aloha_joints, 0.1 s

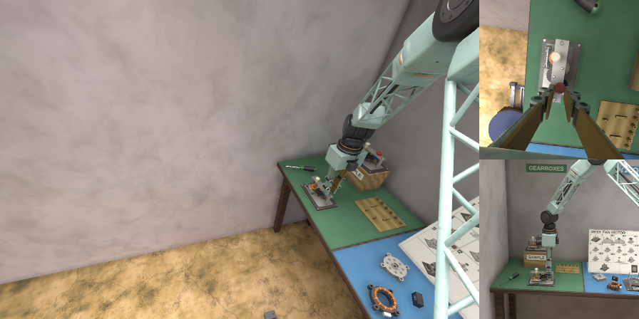R joints -15 45 100 0 35 -29, 797 204 920, 0 0 -100, 70 -72 0, 24. Torso joints 158. Camera 53 255 1598, 66 41 -63, 53 -85 0
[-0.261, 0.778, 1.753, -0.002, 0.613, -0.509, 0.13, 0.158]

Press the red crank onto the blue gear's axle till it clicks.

[-0.261, 0.789, 1.755, -0.003, 0.601, -0.508, 0.07, 0.158]
